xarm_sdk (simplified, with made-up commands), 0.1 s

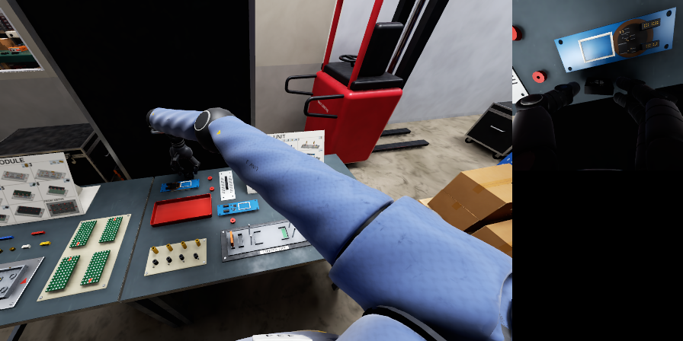R 965 204 54, 0 -1 -100, 29 96 -1, 61, tips 0 -42 177, 15 41 179, -15 41 178. Base. Head -12 43. Camera 141 -17 776, 71 -15 -69, -20 -98 0
arm.set_servo_cartesian([964.8, 204.0, 53.6, -179.7, 0.0, 163.0])
arm.set_gripper_position(338)
arm.move_thumb(0.0, -42.3, 176.8)
arm.move_index(15.2, 40.6, 178.5)
arm.move_middle(-15.2, 40.8, 178.1)
base.move(0.0, 0.0, 0.0)
head.move(-11.5, 42.9)

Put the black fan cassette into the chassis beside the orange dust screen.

arm.set_servo_cartesian([964.8, 204.3, 50.7, -179.7, 0.2, 163.0])
arm.set_gripper_position(339)
arm.move_thumb(0.0, -42.4, 176.8)
arm.move_index(15.2, 40.7, 178.4)
arm.move_middle(-15.2, 40.5, 178.0)
head.move(-11.7, 43.0)
